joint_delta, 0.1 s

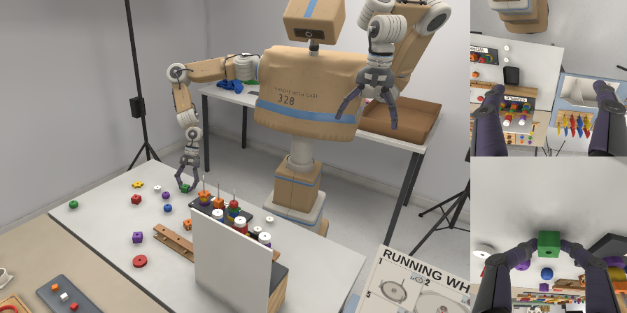R joints 73 71 -125 112 -15 -32 15, 341 -406 821, 43 4 -90, -8 100 0, 24, tips 0 -21 145, 0 20 146. L joints 156 15 -136 86 -78 61 52, 376 249 1284, 3 0 -100, -1 100 0, 126, tips 0 75 146, 0 -74 147. Torso joints 576. Base. Camera 1281 289 1630, -78 -38 -49, -44 90 1

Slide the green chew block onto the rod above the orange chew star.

R548533524557415483538485t500513495i500480493 L500501500501500500500500 B500500500
